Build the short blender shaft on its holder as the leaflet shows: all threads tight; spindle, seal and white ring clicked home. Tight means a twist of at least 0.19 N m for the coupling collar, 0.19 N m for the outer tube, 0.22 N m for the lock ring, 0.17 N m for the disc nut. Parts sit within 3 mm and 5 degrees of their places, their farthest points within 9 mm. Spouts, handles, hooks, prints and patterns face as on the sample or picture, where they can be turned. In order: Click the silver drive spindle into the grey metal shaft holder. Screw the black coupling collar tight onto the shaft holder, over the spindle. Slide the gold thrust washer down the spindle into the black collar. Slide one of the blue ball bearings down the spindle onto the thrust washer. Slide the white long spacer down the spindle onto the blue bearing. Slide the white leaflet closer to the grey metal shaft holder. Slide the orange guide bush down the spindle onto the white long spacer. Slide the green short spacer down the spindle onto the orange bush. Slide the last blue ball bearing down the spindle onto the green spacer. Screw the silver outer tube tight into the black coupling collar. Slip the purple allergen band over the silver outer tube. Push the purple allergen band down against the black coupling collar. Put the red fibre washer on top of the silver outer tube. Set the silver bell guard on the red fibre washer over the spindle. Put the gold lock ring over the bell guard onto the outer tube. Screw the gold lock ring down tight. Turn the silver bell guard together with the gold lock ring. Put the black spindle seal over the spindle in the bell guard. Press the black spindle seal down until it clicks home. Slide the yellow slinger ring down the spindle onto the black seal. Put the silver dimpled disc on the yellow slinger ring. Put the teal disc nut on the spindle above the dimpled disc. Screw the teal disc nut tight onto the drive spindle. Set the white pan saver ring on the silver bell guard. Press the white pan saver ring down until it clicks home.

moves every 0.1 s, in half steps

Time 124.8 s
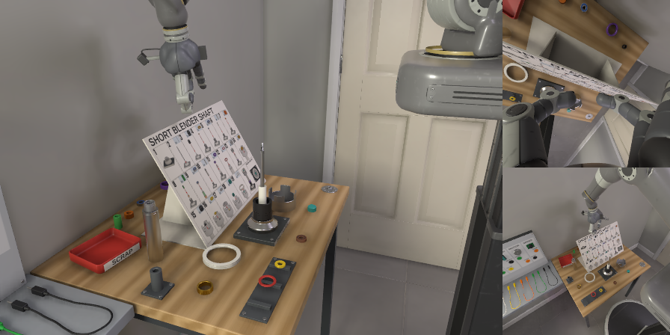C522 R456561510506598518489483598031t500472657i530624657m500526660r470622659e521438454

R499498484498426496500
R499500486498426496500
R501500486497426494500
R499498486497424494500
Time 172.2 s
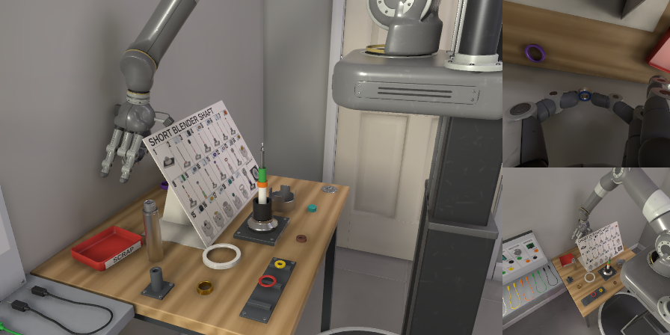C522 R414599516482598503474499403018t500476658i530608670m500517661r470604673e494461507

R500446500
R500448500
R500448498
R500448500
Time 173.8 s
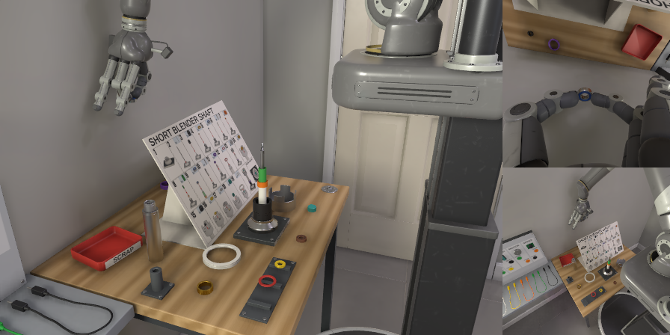C522 R419555513482598503474499403018t500476658i530608670m500517661r470604673e511432502

R580502455
R588510452500502500500
R590514454
R591518456
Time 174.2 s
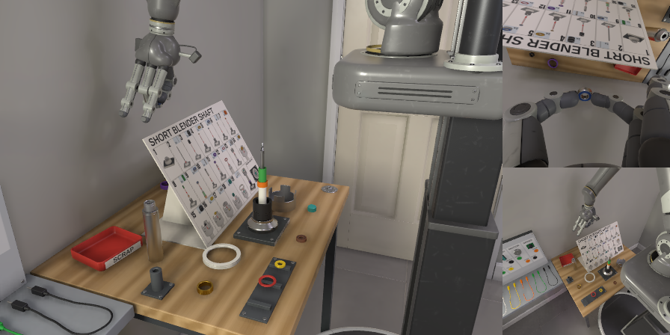C522 R439558503482598504473499404018t500476658i530608670m500517661r470604673e521422496

R589524460500502498500
R587530464
R580536469
R568544474
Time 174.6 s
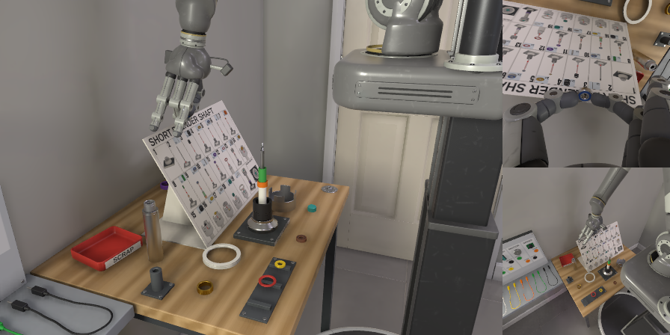C522 R457565496482598504472499404018t500476658i530608670m500517661r470604673e526416490

R551542484
R531530491
R518516496500500500500
R508506497
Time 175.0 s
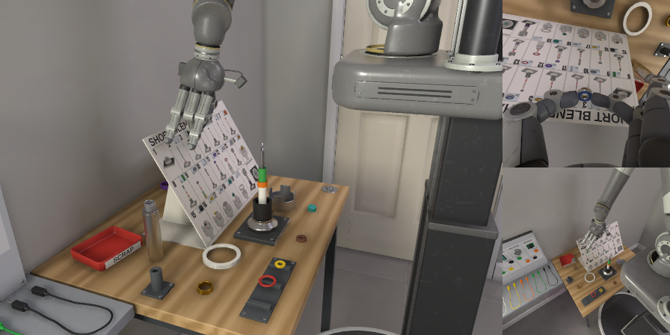C522 R463571494482598504472499404018t500476658i530608670m500517661r470604673e524417488

hold
hold
hold
R500500502 B496500500
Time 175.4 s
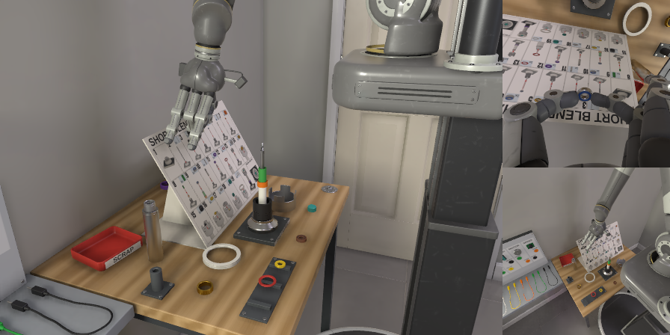C522 R464571494482598504472499404018t500476658i530608670m500517661r470604673e524417488

B483500500
B467500500
B456500500
B454500500
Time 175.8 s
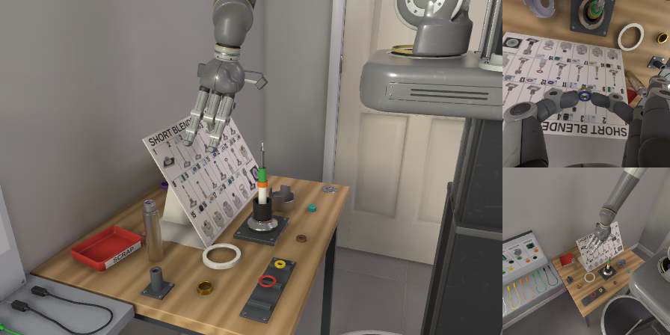C522 R478571488482598504472499404018t500476658i530608670m500517661r470604673e536417484

B460500500
B473500500
B489500500
hold
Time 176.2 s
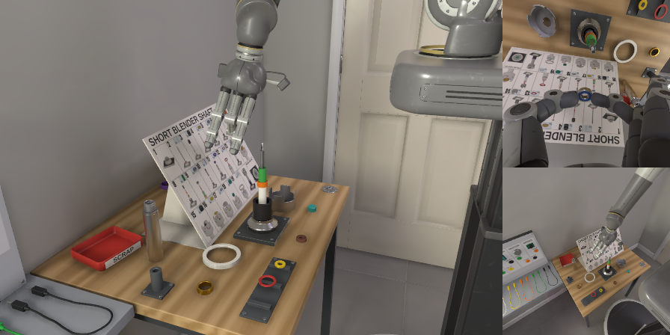C522 R487571485482598504472499404018t500476658i530608670m500517661r470604673e548417479

hold
hold
hold
hold
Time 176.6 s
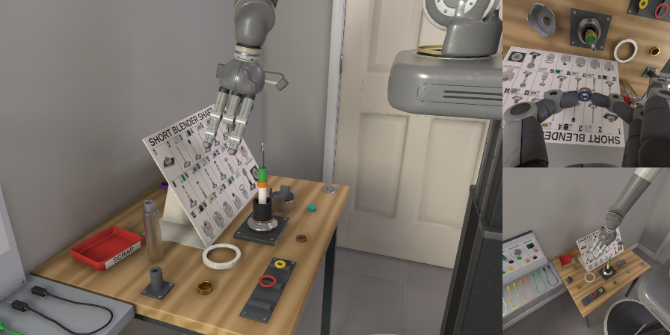C522 R487571485482598504472499404018t500476658i530608670m500517661r470604673e547417480

hold
R508500497
R521498492
R539498487
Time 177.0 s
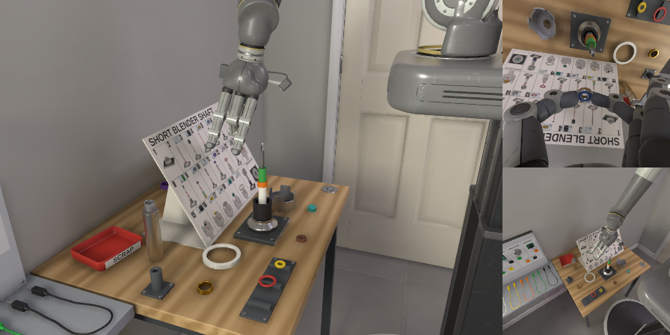C522 R490571484482598504472499404018t500476658i530608670m500517661r470604673e548416479

R550500480
R556498473500502500500
R554496473
R536502481
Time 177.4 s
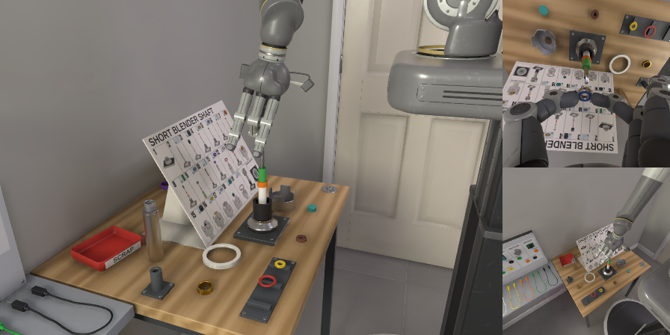C522 R502570479482598504471499404018t500476658i530608670m500517661r470603673e552412473

R517510490498500498500
hold
R500502500
hold
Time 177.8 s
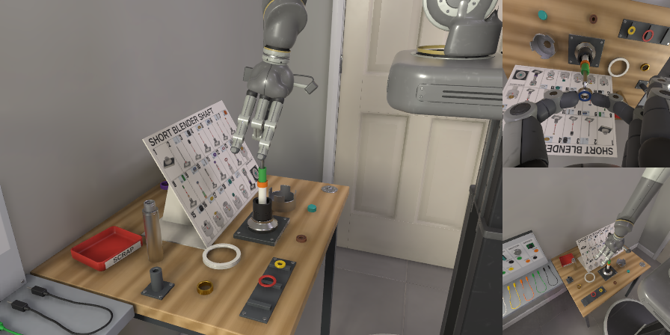C522 R503572478483598503471498404018t500476658i530608670m500517661r470604673e552412472

hold
R500510500
R500518502
R500526500
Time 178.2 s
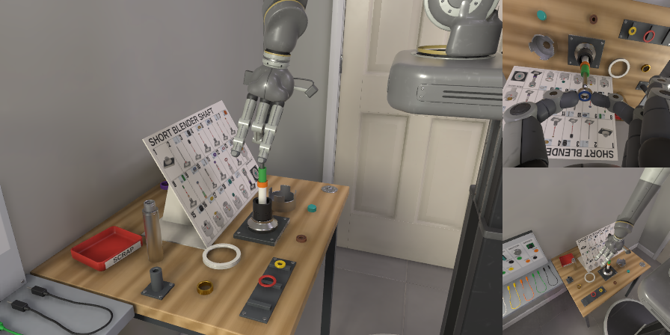C522 R503574478483598503471498404018t500476658i530608670m500517661r470603673e550413472

R502528500
R502524500
R500520500
R500526500
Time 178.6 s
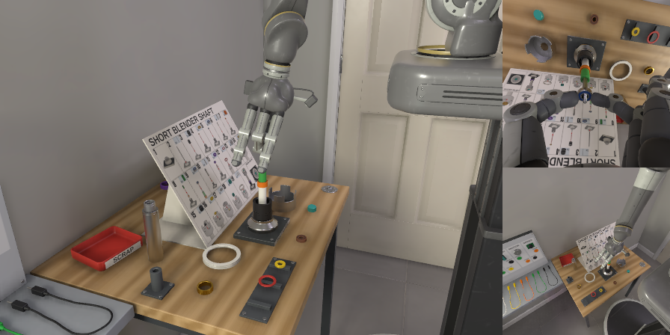C522 R503580478483598503471498404018t500476658i530608670m500517661r470603673e543416470

R500534500
R500538500
R500536500
R500526500
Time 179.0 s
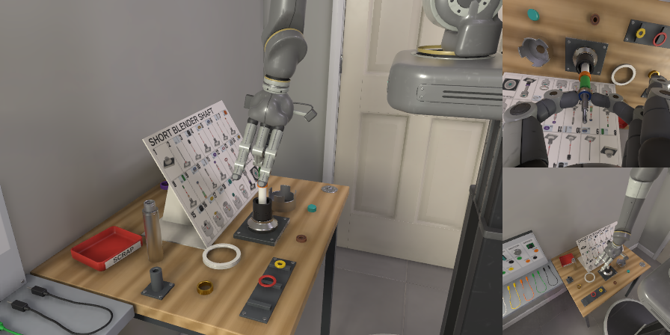C522 R503588478483598503471498404018t500476658i530608670m500517661r470603673e534422467

R500514500
R500506500
hold
R500500500
hold
Rt500504498m500494497r500504498
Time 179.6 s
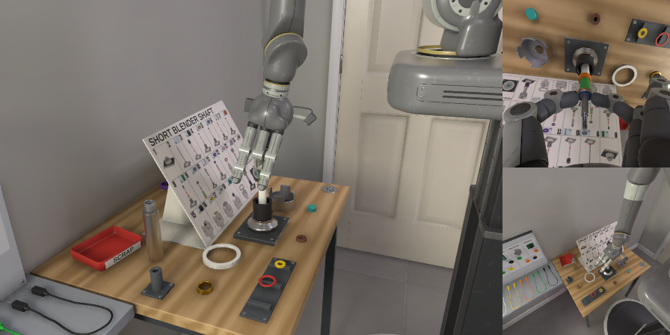C522 R503589478483598503471498404018t500476658i530608670m500517661r470603673e531424466

Rt500501499m500498499r500501499
Rt500499500m500501500r500501500
Rt500498500m500502500r500499501
Rt500496500m500504500r500496503
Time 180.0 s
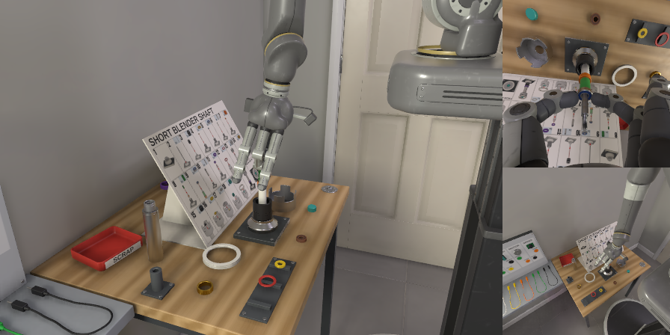C522 R503589478483598503471498404019t500476658i530608670m500518661r470604672e531424466

Rt500491500i500506496m500511500r500507496
Rt500494500i500507495r500511492
Rt500497500r500517488
Ri500511491m500502500r500513490
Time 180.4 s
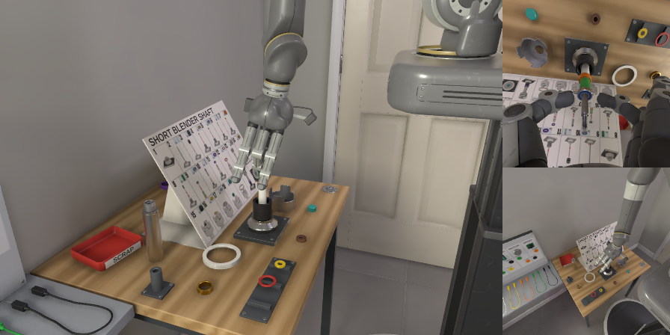C522 R503589478483598503471498404035t500469658i530614666m500528661r470610669e531424466

Ri500509492r500509493
Ri500509492m500500499r500505496
Ri500505496r500505496
R500498500i500503497r500505496
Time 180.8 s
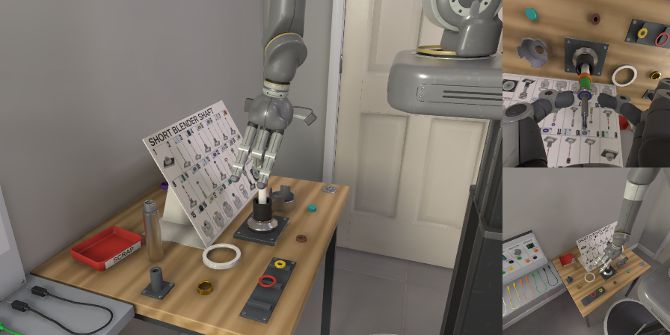C522 R503589478483598503471498404035t500470658i530620662m500528660r470617663e531424466

R500488500i500505496r500505496
R502472500t500496500m500504500r500505495
R502448502t500494499m500506500
R500426504t500495500r500504496
